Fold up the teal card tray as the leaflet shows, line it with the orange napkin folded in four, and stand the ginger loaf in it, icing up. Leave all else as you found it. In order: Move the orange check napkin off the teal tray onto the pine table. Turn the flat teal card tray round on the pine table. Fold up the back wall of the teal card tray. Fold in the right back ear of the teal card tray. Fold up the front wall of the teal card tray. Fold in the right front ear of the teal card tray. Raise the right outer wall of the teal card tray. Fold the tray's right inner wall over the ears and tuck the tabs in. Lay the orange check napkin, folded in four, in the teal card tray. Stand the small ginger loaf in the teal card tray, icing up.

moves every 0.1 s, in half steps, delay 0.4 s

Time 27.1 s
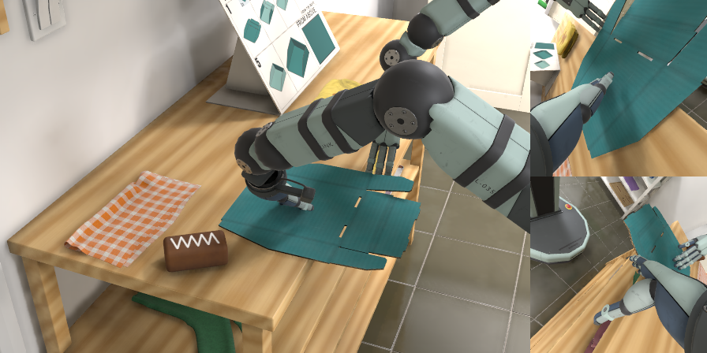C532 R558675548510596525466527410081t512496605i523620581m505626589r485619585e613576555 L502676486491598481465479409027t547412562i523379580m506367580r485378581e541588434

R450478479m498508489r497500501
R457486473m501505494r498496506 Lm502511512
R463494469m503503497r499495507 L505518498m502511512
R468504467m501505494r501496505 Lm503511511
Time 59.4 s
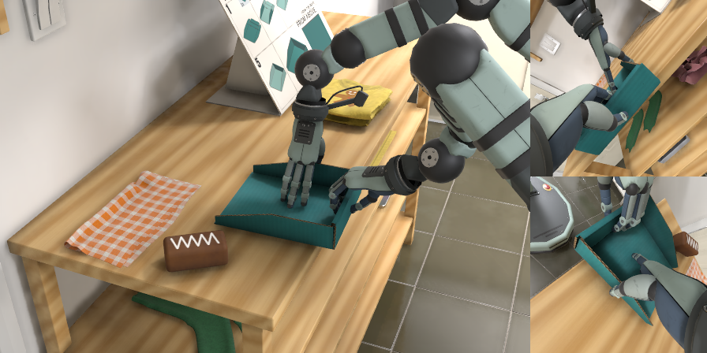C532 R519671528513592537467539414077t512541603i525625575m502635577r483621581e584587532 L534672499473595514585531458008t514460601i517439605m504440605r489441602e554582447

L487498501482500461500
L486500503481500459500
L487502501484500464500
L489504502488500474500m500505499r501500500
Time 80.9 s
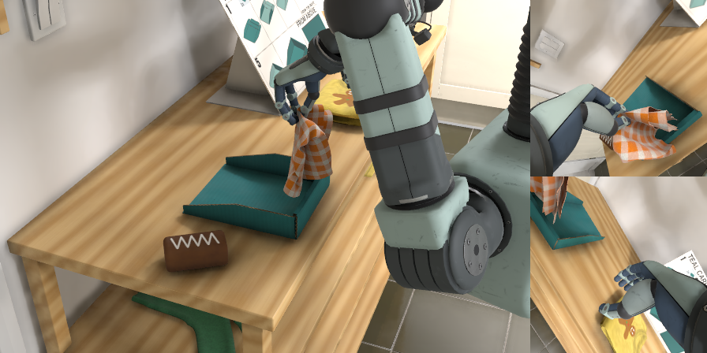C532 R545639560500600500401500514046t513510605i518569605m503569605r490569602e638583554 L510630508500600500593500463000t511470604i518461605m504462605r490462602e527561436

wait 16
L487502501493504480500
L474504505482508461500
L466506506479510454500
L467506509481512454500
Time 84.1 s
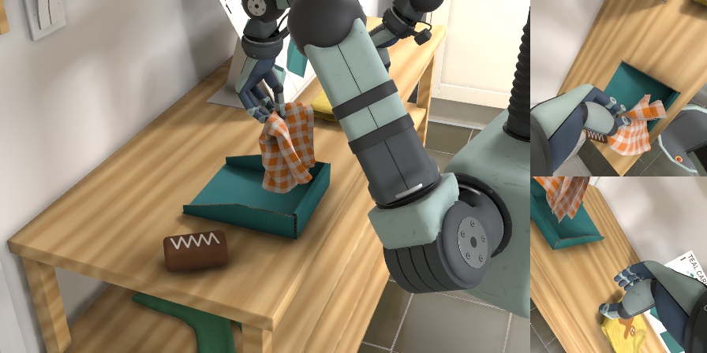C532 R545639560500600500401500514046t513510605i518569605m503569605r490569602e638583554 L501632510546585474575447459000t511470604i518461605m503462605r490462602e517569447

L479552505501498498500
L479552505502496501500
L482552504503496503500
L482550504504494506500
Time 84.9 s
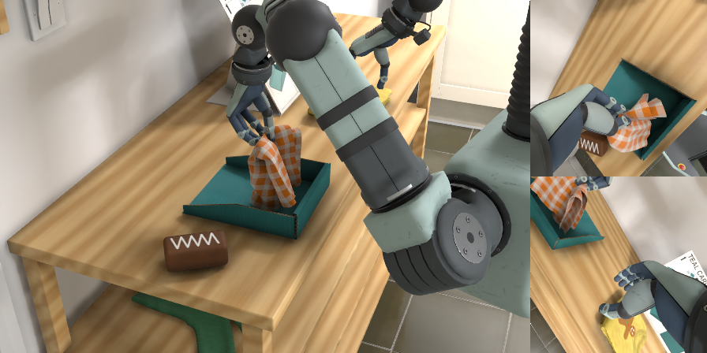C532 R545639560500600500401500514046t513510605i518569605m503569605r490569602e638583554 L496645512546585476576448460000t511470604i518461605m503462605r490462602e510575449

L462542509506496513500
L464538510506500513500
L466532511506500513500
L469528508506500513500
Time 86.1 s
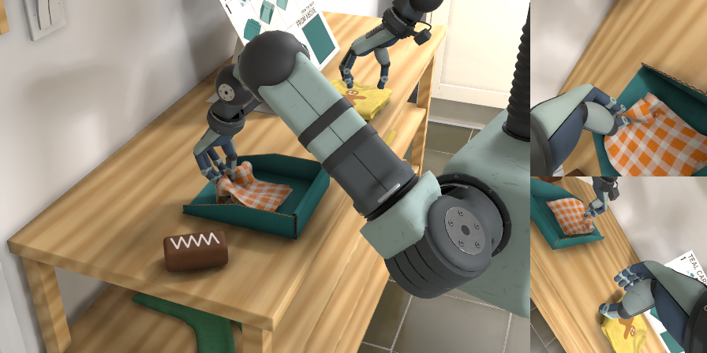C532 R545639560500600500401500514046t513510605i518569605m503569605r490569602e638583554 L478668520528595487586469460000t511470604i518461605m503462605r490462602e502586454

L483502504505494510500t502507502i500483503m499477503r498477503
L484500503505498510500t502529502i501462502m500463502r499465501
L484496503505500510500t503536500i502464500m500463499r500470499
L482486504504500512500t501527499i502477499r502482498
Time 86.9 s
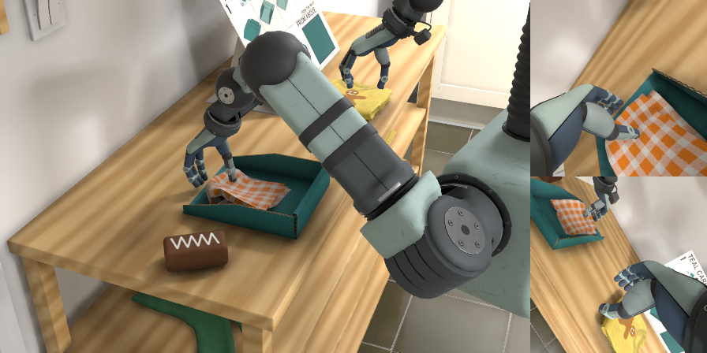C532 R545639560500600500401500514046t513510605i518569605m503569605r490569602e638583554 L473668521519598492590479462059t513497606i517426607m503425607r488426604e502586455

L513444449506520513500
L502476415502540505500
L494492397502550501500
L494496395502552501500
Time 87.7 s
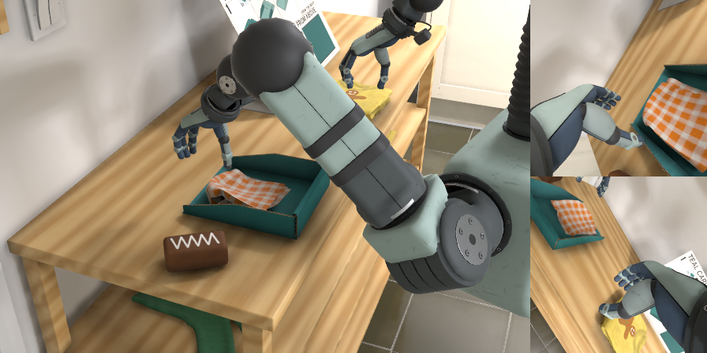C532 R545639560500600500401500514046t513510605i518569605m503569605r490569602e638583554 L472650504503600498577497436072t513503604i518419606m503419605r489418602e501574430

L496520407501546503500
L496518415501544503500
L499512446500528500500
hold
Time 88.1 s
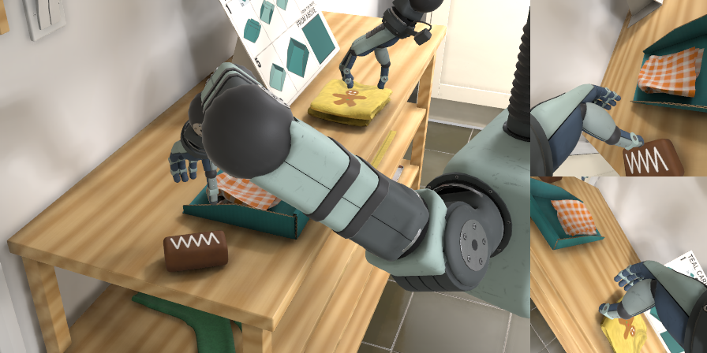C532 R545639560500600500401500514046t513510605i518569605m503569605r490569602e638583554 L471652487501600500553499415072t513503604i518419606m503419605r489418602e495580401

hold
hold
hold
hold
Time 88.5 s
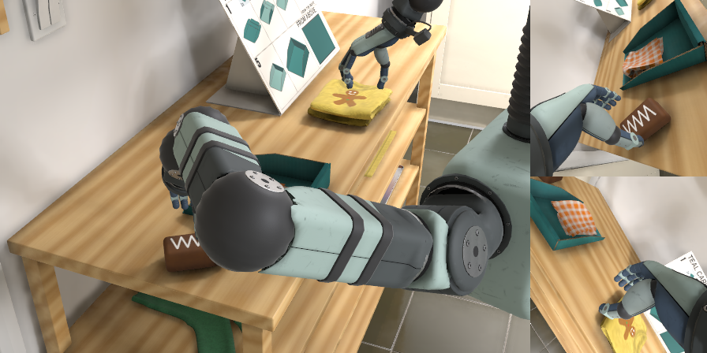C532 R545639560500600500401500514046t513510605i518569605m503569605r490569602e638583554 L470656470500600501525501403072t513503604i518419606m503419605r489418602e495592381

L502526501500506500500
L503552503499510502500
L501560503
L500552500
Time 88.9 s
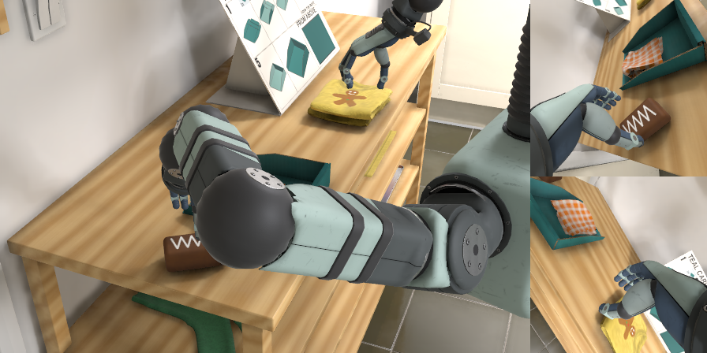C532 R545639560500600500401500514046t513510605i518569605m503569605r490569602e638583554 L470656470500600500526500403072t513503604i518419606m503419605r489418602e495592382

L501540498
L503528497
L503514499
hold
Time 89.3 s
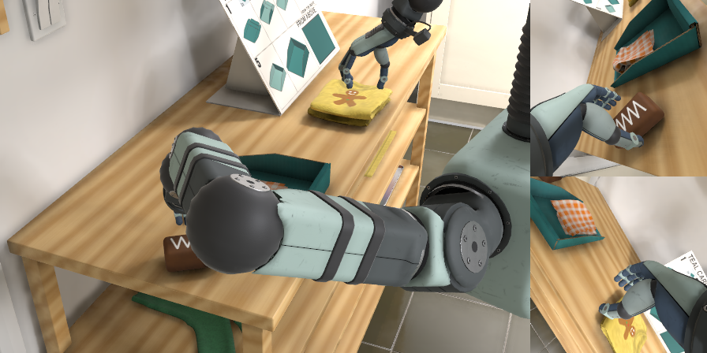C532 R545639560500600500401500514046t513510605i518569605m503569605r490569602e638583554 L470666471500600499521499402072t513503604i518419606m503419605r489418602e493594383

hold
hold
hold
Lt500496501i500501500m500502500r500501500
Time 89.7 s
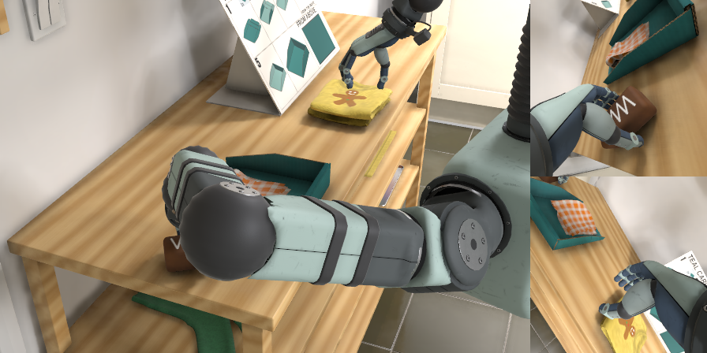C532 R545639560500600500401500514046t513510605i518569605m503569605r490569602e638583554 L470671471500600500521500402072t513503604i518419606m503419605r489418602e491597384

Lt500493501i500505500m500505500r500505500
Lt500490500i500508500m500508500r500508500
Lt499489500i500510500m500510500r500510500
Lt499490500i500510500m500511500r500511500
Lt500495500i500510500m500511500r500511500
Lt500501500i500499500m501500500r500502500
Lt500495500i500499500m501499500
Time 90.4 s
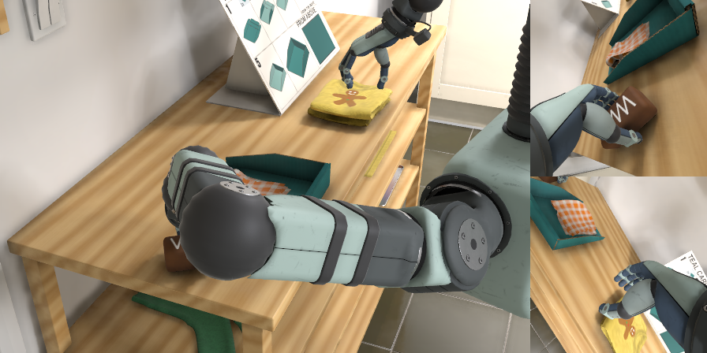C532 R545639560500600500401500514046t513510605i518569605m503569605r490569602e638583554 L470671471500600500521500402061t513497605i518423606m503424605r489423602e491597384

Lt500493500i500499500r500500499
Li500502500m500501500r500501500
Lm500503499
L503490499i500503499
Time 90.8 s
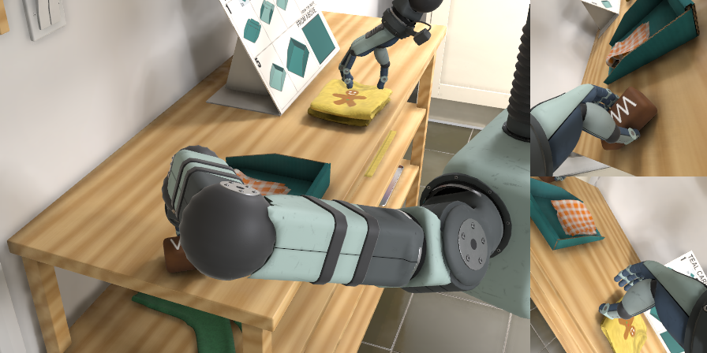C532 R545639560500600500401500514046t513510605i518569605m503569605r490569602e638583554 L470671471500600500521500402049t513493605i518432606m503433606r489433602e491597384

L503478499t500495499
L503450499
L503430503500498500500t500494499i500502500r500502500
L510430519500486500500t499494500i500503500m500503500
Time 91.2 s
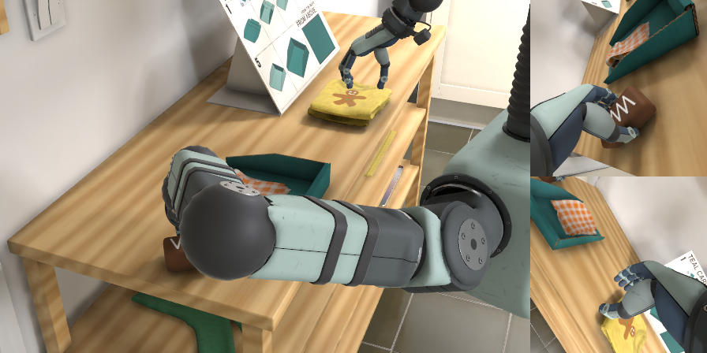C532 R545639560500600500401500514046t513510605i518569605m503569605r490569602e638583554 L470671471500600500521500402047t513491605i518431606m504431605r489431602e491597384

L519444541500472500500
L528460568500456500500
L534474585501442498500e510430610
L540480594501436498500e519430637
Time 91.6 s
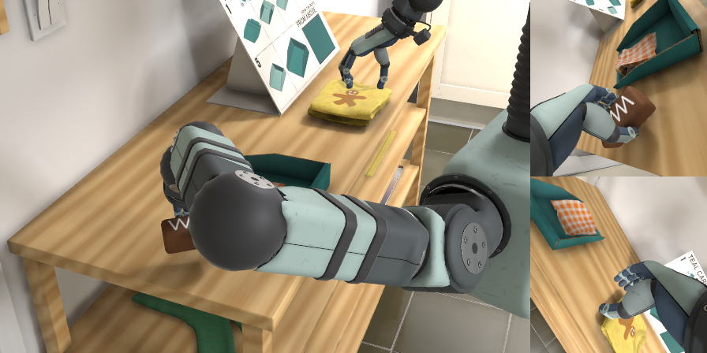C532 R545639560500600500401500514046t513510605i518569605m503569605r490569602e638583554 L470662471500600500522500402046t513490604i518432605m504432605r489432602e493593383

L540484594501436498500
L538498593500442500500
L535512594502446501500
L533522594502448501500
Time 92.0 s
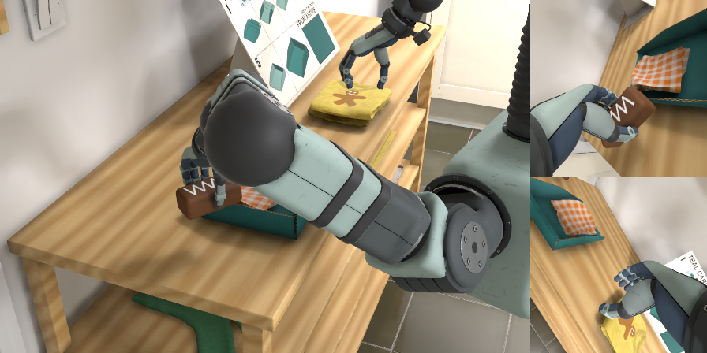C532 R545639560500600500401500514046t513510605i518569605m503569605r490569602e638583554 L475653484500600499551500414044t513489605i518432605m504433605r489433602e496580398

L532522587501452498500t500494499i500503500m500503499r501502499
L521512553500470500500
L507502515
L500498496502498501500
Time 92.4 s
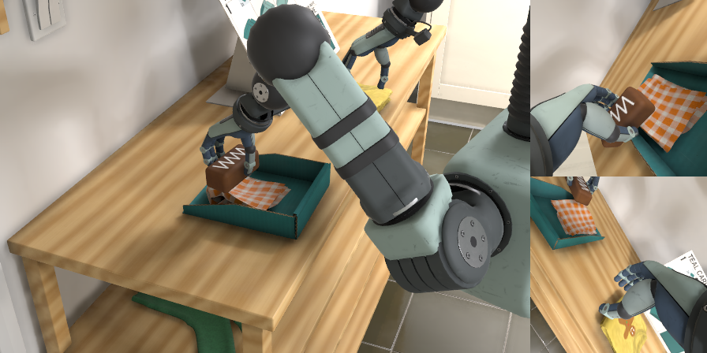C532 R545639560500600500401500514046t513510605i518569605m503569605r490569602e638583554 L484653507500600500585500448044t513489605i518433605m504433605r489433602e506570431

hold
L501498498
hold
hold
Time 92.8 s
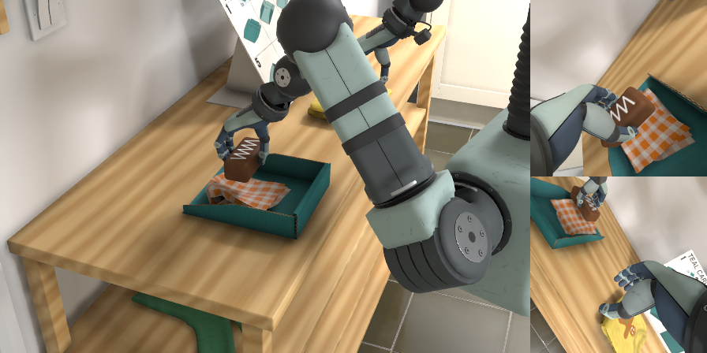C532 R545639561500600500401500514046t513510605i518569605m503569605r490569602e638583554 L487656517500600499593500464043t513489604i518433605m504433605r490434602e514573450

L499522497
L497546497
L499552497
L501542498
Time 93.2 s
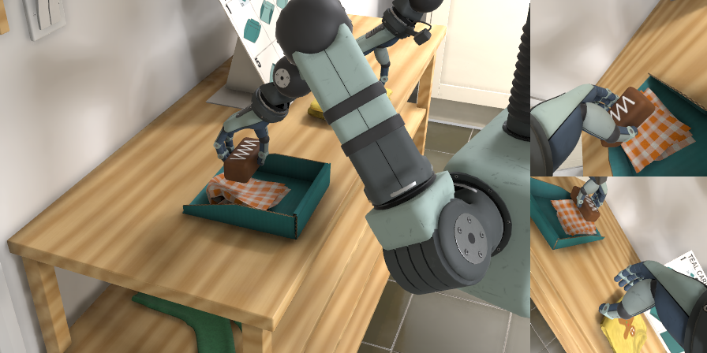C532 R545639560500600500401500514046t513510605i518569605m503569605r490569602e638583554 L487656517500600500593500464042t513488604i518433605m504434605r490434602e514573450

L501530496
L501520496
L501512496
L501506498
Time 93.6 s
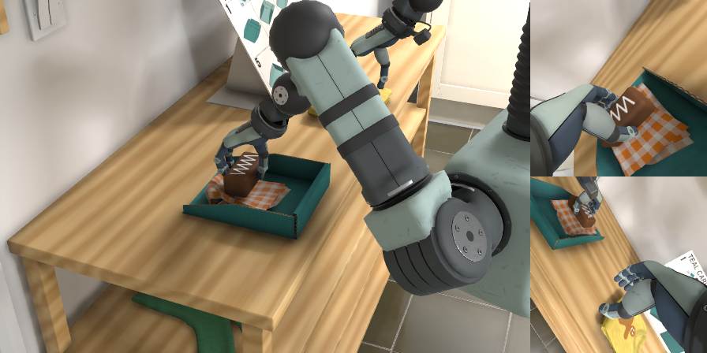C532 R545639560500600500401500514046t513510605i518569605m503569605r490569602e638583554 L487665517500600500593500464042t513488604i518433605m504434605r490434602e512576453

hold
L499500497
hold
hold
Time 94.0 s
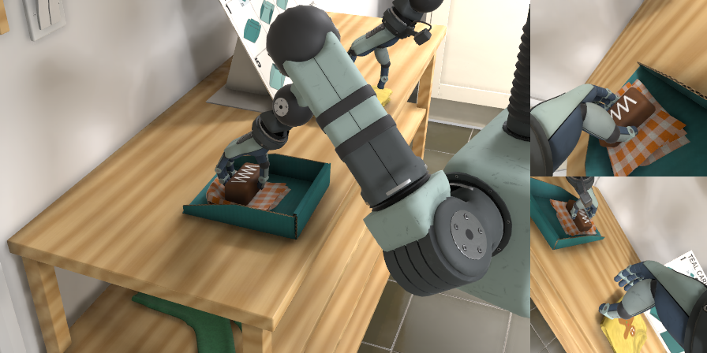C532 R545639560500600500401500514046t513510605i518569605m503569605r490569602e638583554 L487669517500600500593500464042t513488604i518433605m504434605r490434602e511579455

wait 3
L500500496
hold
hold
Lt501495500m500502501r499501500
hold
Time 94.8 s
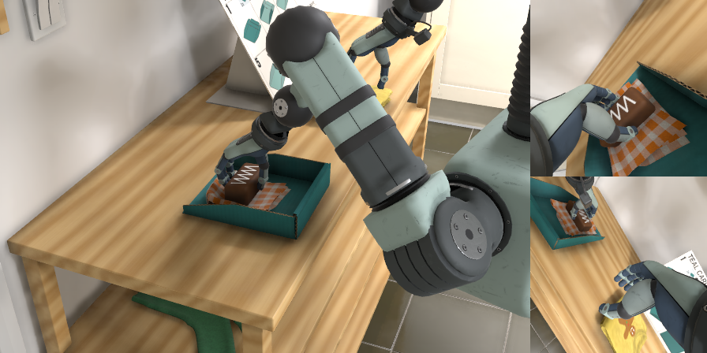C532 R545639560500600500401500514046t513510605i518569605m503569605r490569602e638583554 L487669517500600500593500464042t513488604i518433605m504434605r490434602e510579455

L501500498t500497500i500501500m500501500
L501502498t499500500i500501500m500500499r501500500
Li500499500m500499499r501499500
Lt500501500
Lt500501500i500498500m500498500r500498500
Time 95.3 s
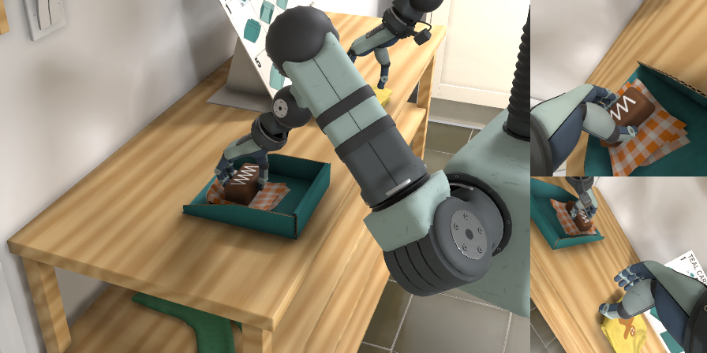C532 R545639560500600500401500514046t513510605i518569605m503569605r490569602e638583554 L487669517500600500593500464042t514488604i518433605m504434606r489434602e510579455

Lt500501500i500498500r500498500
Lt500505500i500495500m500495500r500494500
Lt499509499i500492500m500492500r500491500
Lt499512499i500490500m500489500r500489500
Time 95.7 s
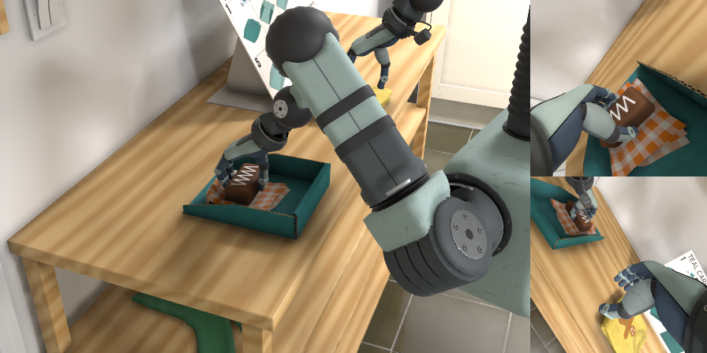C532 R545639560500600500401500514046t513510605i518569605m503569605r490569602e638583554 L487669517500600500593500464045t513490604i518432605m504433605r490433602e510579456

Lt500508500i500492500r500492500
hold
hold
hold
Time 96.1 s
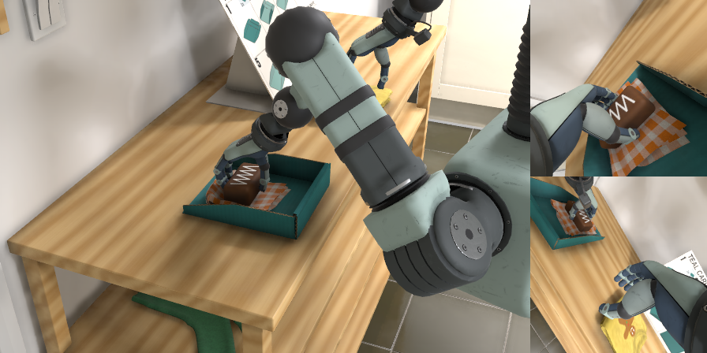C532 R545639560500600500401500514046t513510605i518569605m503569605r490569602e638583554 L487670517500600500593500464054t513494604i518427605m504428605r490427602e510579456

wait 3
L499496497
L499494497
L501492498
L501486498
L501476496
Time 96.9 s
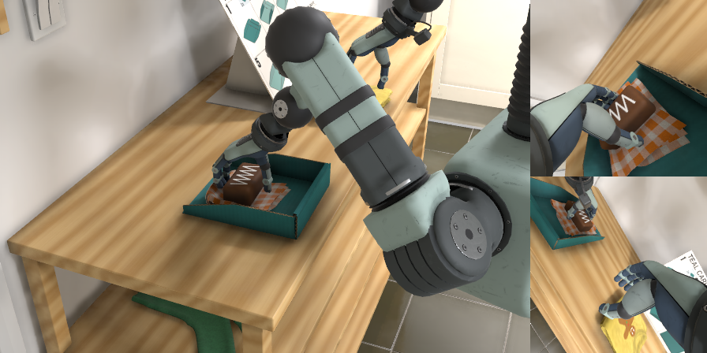C532 R545639560500600500401500514046t513510605i518569605m503569605r490569602e638583554 L487670517500600500593500464070t513503604i518419605m504420605r490419602e510579456

L501462496e500488483
L501444496
L499422497
L501408498
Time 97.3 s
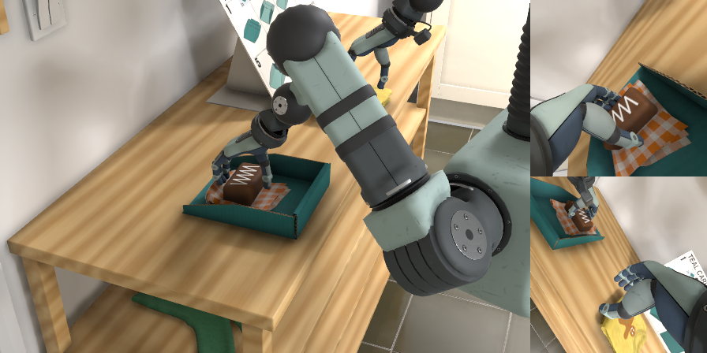C532 R545639560500600500401500514046t513510605i518569605m503569605r490569602e638583554 L487667517500600500593500464070t513503604i518419605m504420605r490419602e511578455

L501406498
L496424475500512500500
L492456435500534500500
L486480405500550500500
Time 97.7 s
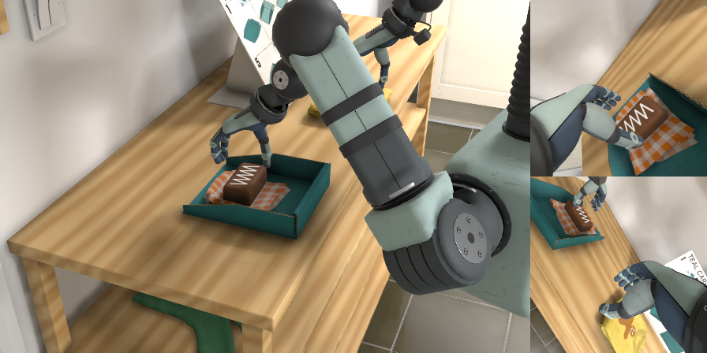C532 R545639560500600500401500514046t513510605i518569605m503569605r490569602e638583554 L487654517500600500593500464070t513503604i518419605m504420605r490419602e513573450

L485486396500554500500
L489486398500554500500
L490486400500554500500e454552348
L490486400500556500500e446584354
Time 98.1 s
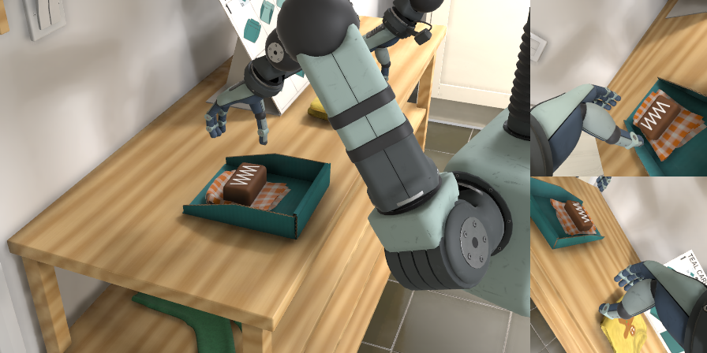C532 R545639561500600500401500514046t513510605i518569605m503569605r490569602e638583554 L486641509500600500586500450070t513503604i518419605m504420605r490419602e513567436

L487488399500556500500e452604367
L489492421500542500500e470586408
L496496460500520500500
hold
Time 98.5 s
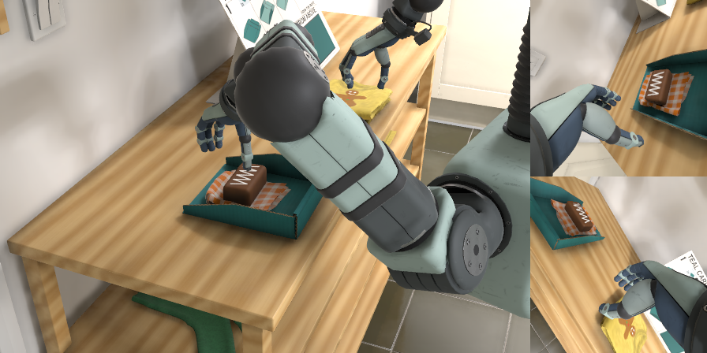C532 R545639560500600500401500514046t513510605i518569605m503569605r490569602e638583554 L483638487500600500559500419070t513503604i518419605m504420605r490419602e504572404

hold
hold
hold
hold
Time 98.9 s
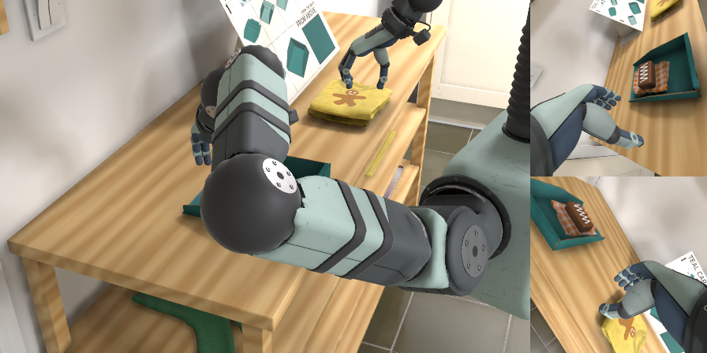C532 R544639560500600500401500514046t513510605i518569605m503569605r490569602e638583554 L481637474500600501537501407070t513503604i518419605m504420605r490419602e497588383

hold
hold
hold
hold
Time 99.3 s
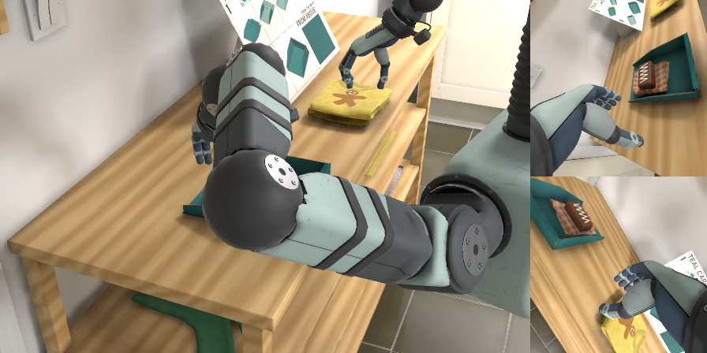C532 R545639560500600500401500514046t513510605i518569605m503569605r490569602e638583554 L481637474500600500538500407070t513502604i518419605m504420605r490419602e497588383

hold
hold
hold
hold
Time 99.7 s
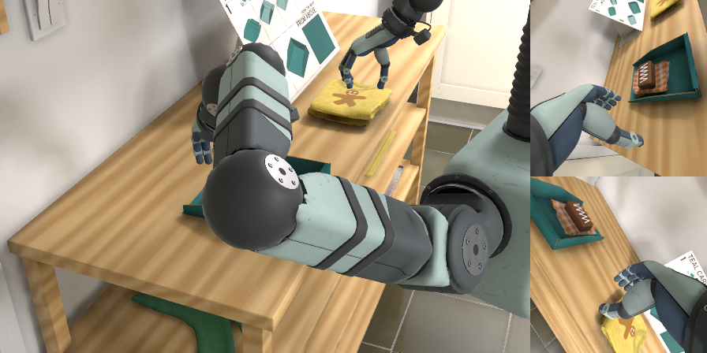C532 R545639560500600500401500514046t513510605i518569605m503569605r490569602e638583554 L481637474500600500538500407070t513503604i518419605m504420605r490419602e497588384

hold
hold
hold
hold
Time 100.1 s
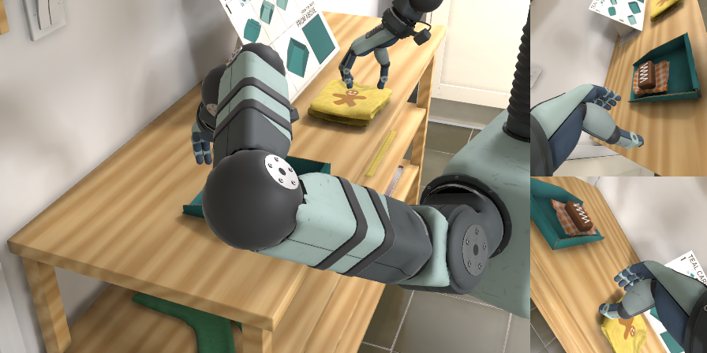C532 R545639560500600500401500514046t513510605i518569605m503569605r490569602e638583554 L481637474500600500538500407070t513503604i518419605m504420605r490419602e497588384

done
